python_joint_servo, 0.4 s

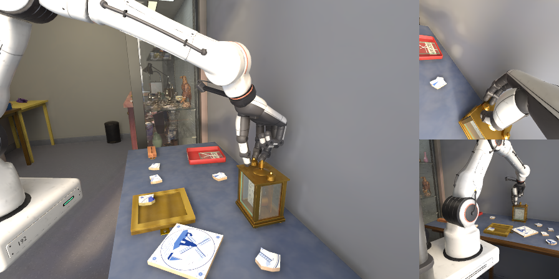R joints -5 27 87 21 46 -69, 732 159 158, 0 -1 -100, 75 66 -1, 26, tips 21 43 177, 33 90 179, 9 90 178, -14 57 94, -31 56 84. Torso joints 508. Base. Camera 627 -439 398, -4 95 -30, 100 4 -1
arm.servo_j([-0.095, 0.479, 1.514, 0.369, 0.803, -1.203])
arm.gripper.move(0.026)
arm.move_thumb(0.021, 0.043, 0.177)
arm.move_index(0.033, 0.090, 0.179)
arm.move_middle(0.009, 0.090, 0.178)
arm.move_ring(-0.014, 0.057, 0.094)
arm.move_little(-0.031, 0.056, 0.084)
torso.move(0.508)
base.move(0.000, 0.000, 0.000)

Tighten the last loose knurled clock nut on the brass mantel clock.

arm.servo_j([-0.041, 0.630, 1.282, 0.349, 1.218, -1.759])
arm.move_index(0.034, 0.089, 0.179)
